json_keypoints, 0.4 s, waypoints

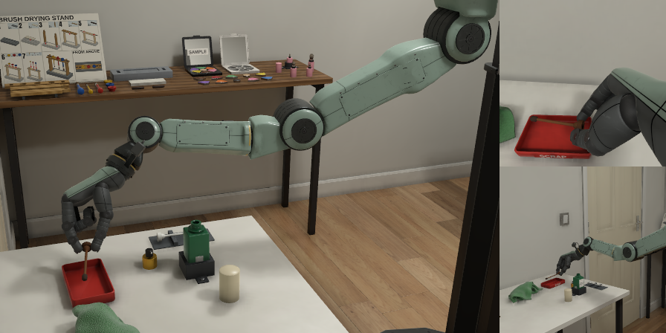R 897 207 69, -2 57 -82, 100 3 0, 5, tips 20 38 148, 21 72 150, 8 54 75, -14 52 68. Camera 720 1358 685, -12 -92 -37, -99 12 2
{"arm": {"points": [899.8, 137.9, 167.2, 884.7, 206.4, 68.9, 910.2, 207.2, 68.9], "thumb": [19.7, 38.3, 148.2], "index": [21.2, 71.6, 150.0], "middle": [8.4, 54.1, 75.3], "ring": [-14.2, 51.7, 67.7]}}

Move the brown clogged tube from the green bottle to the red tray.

{"arm": {"points": [898.7, 139.2, 159.5, 886.3, 207.5, 61.0, 906.3, 208.2, 61.0], "thumb": [21.0, 50.3, 144.8], "index": [23.2, 58.0, 145.1], "middle": [8.3, 53.6, 76.0], "ring": [-14.3, 51.7, 67.7]}}
